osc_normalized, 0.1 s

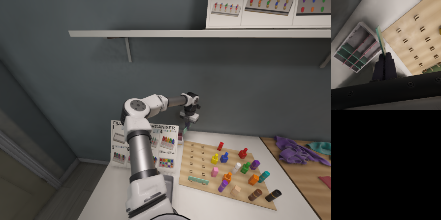R 827 -85 180, 0 0 -100, -53 -85 0, 2. Base. Camera 258 9 711, 82 8 -57, 10 -99 0

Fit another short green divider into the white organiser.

[0.041, 0.074, 0.000, 0.002, -0.006, 0.110, 1.00, 0.000, 0.000, 0.000]
